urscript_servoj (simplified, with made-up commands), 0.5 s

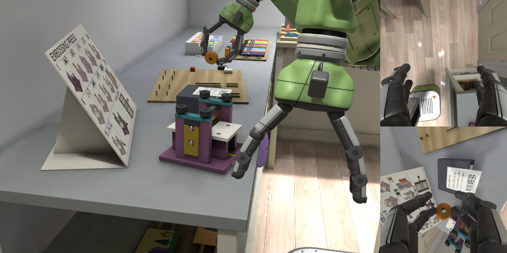R joints -29 -33 74 93 129 126 -22, 464 -15 985, 51 16 -85, -86 -1 -52, 44, tips 18 -30 146, 18 30 146, -18 22 147, -18 -22 147. L joints 69 -19 92 47 129 135 -123, 246 629 969, 8 23 -97, 100 -7 7, 126, tips 18 74 147, 18 -74 147, -18 -74 147, -18 74 147. Torso joints 675. Base. Camera 276 1134 1229, 20 -91 -36, -98 -22 0
right: servoj([-0.5061, -0.5840, 1.2894, 1.6182, 2.2498, 2.2062, -0.3803])
right: rq_move(167)
right: set_thumb([0.018, -0.030, 0.146])
right: set_index([0.018, 0.030, 0.146])
right: set_middle([-0.018, 0.022, 0.147])
right: set_ring([-0.018, -0.022, 0.147])
left: servoj([1.2025, -0.3245, 1.6071, 0.8265, 2.2535, 2.3631, -2.1513])
left: rq_move(0)
left: set_thumb([0.018, 0.074, 0.147])
left: set_index([0.018, -0.074, 0.147])
left: set_middle([-0.018, -0.074, 0.147])
left: set_ring([-0.018, 0.074, 0.147])
set_torso([0.675])
set_base([0.000, 0.000, 0.0000])

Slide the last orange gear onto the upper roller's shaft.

right: servoj([-0.6733, -0.4863, 1.0922, 1.7398, 2.4486, 2.1339, 0.0744])
right: rq_move(166)
right: set_middle([-0.018, 0.013, 0.144])
right: set_ring([-0.018, -0.013, 0.144])
left: servoj([1.2025, -0.3262, 1.6084, 0.8275, 2.2533, 2.3639, -2.1518])
set_base([0.000, 0.000, 0.0002])
